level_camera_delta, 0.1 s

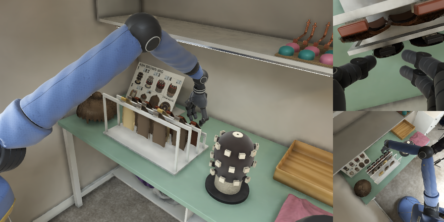R 198 695 1212, 6 99 14, -54 -9 84, 41, tips 0 -32 176, 15 31 177, -15 31 177. Base. Camera 850, 2 47 88, 100 -5 0

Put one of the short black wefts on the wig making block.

R500516499500501500497t500502500i500498500m500498500 B500500500
